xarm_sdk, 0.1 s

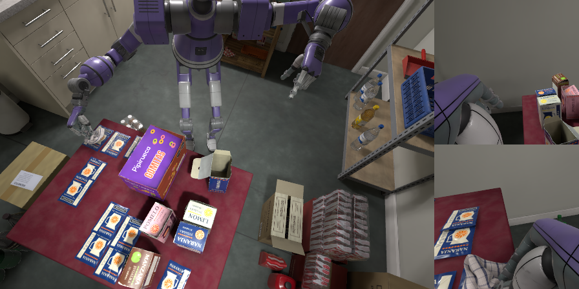R 360 -529 20, 49 42 -76, 65 -76 0, 0, tips 15 35 126, 17 50 125, 6 45 63, -11 43 55. L 460 245 392, 15 -46 -87, -96 14 -24, 72, tips 15 12 123, 15 -105 124, 7 -44 74, -10 -40 66. Base. Camera 930 -70 877, -49 11 -87, 12 99 7
right.set_servo_cartesian([360.2, -529.4, 20.3, -179.8, -40.4, 40.2])
right.set_gripper_position(0)
right.move_thumb(15.4, 35.2, 125.7)
right.move_index(16.8, 49.9, 125.2)
right.move_middle(6.1, 44.8, 63.1)
right.move_ring(-10.8, 42.9, 55.5)
left.set_servo_cartesian([459.8, 245.2, 391.5, -164.7, -25.0, -105.1])
left.set_gripper_position(637)
left.move_thumb(15.1, 12.3, 123.0)
left.move_index(15.1, -105.5, 123.7)
left.move_middle(6.6, -43.9, 74.1)
left.move_ring(-9.9, -40.1, 66.4)
base.move(0.0, 0.0, 0.0)

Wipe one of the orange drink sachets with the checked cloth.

right.set_servo_cartesian([379.5, -527.8, 18.9, -180.0, -40.2, 40.1])
right.move_thumb(17.2, 57.6, 117.5)
right.move_index(20.7, 31.0, 117.3)
right.move_middle(6.1, 44.9, 63.1)
right.move_ring(-10.8, 42.9, 55.4)
left.set_servo_cartesian([460.2, 244.5, 391.5, -164.7, -25.0, -105.1])
left.set_gripper_position(634)
left.move_thumb(15.0, 12.0, 123.1)
left.move_index(15.5, -105.7, 124.2)
left.move_middle(6.6, -43.9, 74.0)
left.move_ring(-10.1, -40.2, 66.2)
base.move(0.0, 0.1, 0.0)
